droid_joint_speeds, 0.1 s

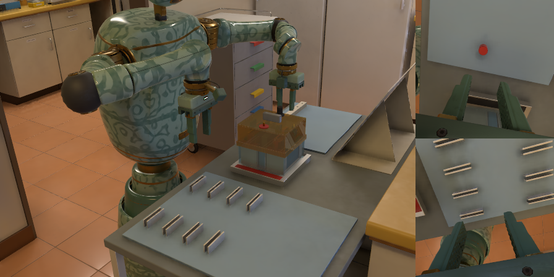R joints 114 57 -91 129 -116 115 35, 393 -225 219, 0 0 -100, -2 -100 0, 51. L joints 92 62 -82 126 123 -112 9, 414 256 136, 1 -1 -100, 100 -2 1, 35. Torso joints 261. Base. Camera 1043 -1094 725, -53 73 -43, 82 57 -5

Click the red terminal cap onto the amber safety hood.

[0.00, 0.00, 0.00, 0.00, 0.00, 0.00, 0.01, 0.54, -0.57, 0.18, -0.02, -0.06, -0.72, 0.48, -0.45, 0.68, 0.000, 0.000, 0.000, 0.00]
